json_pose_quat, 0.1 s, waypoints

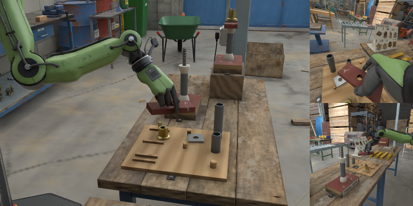R 520 -394 138, 31 15 -94, 26 -96 -7, 32, tips 15 15 124, 15 80 125, 6 44 63, -10 41 57. Base. Camera 194 -1274 530, 28 88 -38, 95 -31 -1
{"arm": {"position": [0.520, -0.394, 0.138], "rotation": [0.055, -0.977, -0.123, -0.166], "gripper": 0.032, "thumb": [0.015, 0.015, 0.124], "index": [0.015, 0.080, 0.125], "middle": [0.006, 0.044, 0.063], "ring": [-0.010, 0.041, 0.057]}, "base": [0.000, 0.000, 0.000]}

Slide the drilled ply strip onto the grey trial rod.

{"arm": {"position": [0.566, -0.318, 0.200], "rotation": [0.077, -0.954, -0.243, -0.159], "gripper": 0.018, "thumb": [0.018, 0.042, 0.118], "index": [0.018, 0.054, 0.120], "middle": [0.006, 0.045, 0.063], "ring": [-0.010, 0.043, 0.056]}}
